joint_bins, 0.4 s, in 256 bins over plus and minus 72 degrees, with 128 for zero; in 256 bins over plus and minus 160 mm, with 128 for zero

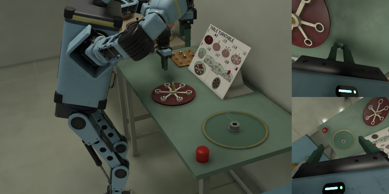R joints 145 57 -94 103 -63 112 -129, 397 -318 463, 0 0 -100, 0 100 0, 110. L joints 103 50 -109 124 -104 73 -86, 368 210 91, 0 -1 -100, -30 95 -1, 20. Torso joints 477. Base. Camera 169 -1629 976, 4 86 -50, 99 -8 -7

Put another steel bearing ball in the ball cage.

128 128 128 128 128 128 128 255 123 103 131 131 124 133 157 0 129 128 128 128
